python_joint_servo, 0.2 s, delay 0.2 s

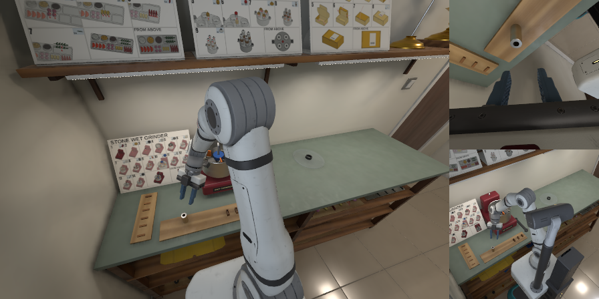R joints -13 21 120 30 60 39, 407 179 164, -36 36 -86, -71 -71 1, 39. Torso joints 548. Base. Camera 6 127 731, 75 -21 -63, -27 -96 0
arm.servo_j([-0.228, 0.359, 2.097, 0.517, 1.052, 0.673])
arm.gripper.move(0.039)
torso.move(0.548)
base.move(0.000, 0.000, 0.000)

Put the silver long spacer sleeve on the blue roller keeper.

arm.servo_j([-0.276, 0.451, 2.162, 0.672, 0.883, 0.648])
